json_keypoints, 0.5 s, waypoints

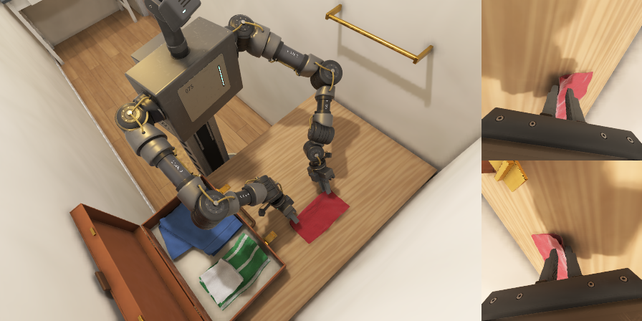R 590 -71 811, 60 6 -80, -79 21 -58, 16. L 620 123 812, 56 -21 -80, 81 -9 58, 16. Base. Camera 749 -359 1927, -41 28 -87, 74 66 -14
{"right": {"points": [518.5, -77.4, 906.6, 604.5, -74.4, 821.1, 576.1, -66.9, 800.3]}, "left": {"points": [553.7, 147.8, 908.1, 635.1, 121.3, 822.1, 605.9, 124.4, 801.1]}, "base": [0.0, 0.0, 0.000]}

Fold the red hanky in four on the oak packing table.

{"right": {"points": [502.0, -74.3, 907.9, 593.0, -73.4, 826.3, 556.7, -63.4, 799.1]}, "left": {"points": [537.2, 150.3, 909.3, 622.5, 123.3, 826.4, 587.6, 126.9, 800.7]}, "base": [-0.1, 0.0, -0.001]}
